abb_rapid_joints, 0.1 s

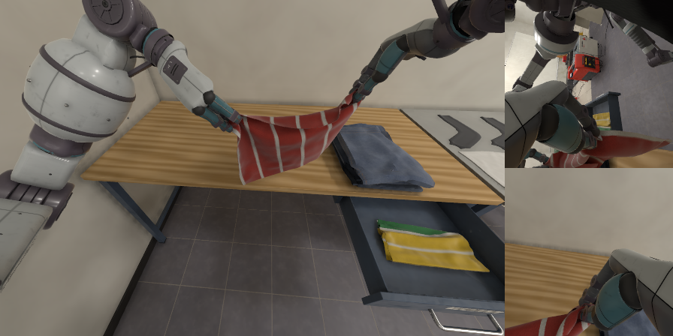R joints -9 118 55 122 77 -57 86, 706 -230 1161, 16 33 -93, 96 -27 7, 0, tips 20 43 154, 31 60 154, 6 64 156. L joints 89 43 -29 116 117 -90 -86, 593 95 1125, 38 -53 -76, 81 59 0, 0, tips 21 -51 154, 35 -63 155, 5 -63 155. Torso joints 377. Base. Head 5 45. Camera 235 7 1329, 70 6 -71, 9 -100 0
T_ROB_R: MoveAbsJ [-9.1,117.6,54.9,122.0,77.4,-57.4,85.7], vmax, fine, tool0;
T_ROB_R: g_MoveTo 0.0;
T_ROB_R: Set_thumb [19.6,43.4,154.1];
T_ROB_R: Set_index [31.4,60.5,154.3];
T_ROB_R: Set_middle [5.6,63.6,155.6];
T_ROB_L: MoveAbsJ [89.0,42.7,-28.8,116.3,116.7,-90.3,-86.3], vmax, fine, tool0;
T_ROB_L: g_MoveTo 0.0;
T_ROB_L: Set_thumb [21.2,-51.3,154.3];
T_ROB_L: Set_index [34.6,-63.4,155.2];
T_ROB_L: Set_middle [5.4,-63.0,154.7];
Set_torso [377.3];
Set_base [0.0,0.0,0.0];
Set_head [5.0,45.0];

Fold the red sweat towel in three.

T_ROB_R: MoveAbsJ [-9.5,117.9,54.9,121.0,77.8,-56.4,84.5], vmax, fine, tool0;
T_ROB_R: Set_thumb [25.0,77.6,140.2];
T_ROB_R: Set_index [28.0,40.8,145.3];
T_ROB_R: Set_middle [6.8,51.4,149.2];
T_ROB_L: MoveAbsJ [89.0,42.6,-29.1,116.9,115.8,-89.5,-85.2], vmax, fine, tool0;
T_ROB_L: Set_thumb [24.8,-84.4,140.3];
T_ROB_L: Set_index [28.5,-43.7,146.4];
T_ROB_L: Set_middle [6.5,-53.9,149.7];
